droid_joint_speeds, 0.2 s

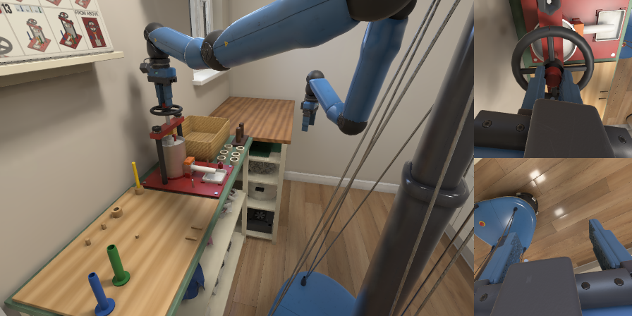R joints 46 1 114 0 -115 -46, 323 -467 142, 0 0 -100, 0 -100 0, 94. L joints -13 65 37 0 -102 -73, 725 62 318, 0 0 -100, -100 -6 0, 23. Torso joints 803. Base. Camera 27 688 557, 46 -75 -47, -85 -53 1

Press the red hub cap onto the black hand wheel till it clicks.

[-0.02, 0.01, -0.02, -0.01, 0.00, 0.01, 0.00, 0.01, 0.02, -0.21, 0.00, 0.19, -0.01, 1.00, 0.000, 0.000, 0.000, 0.00]
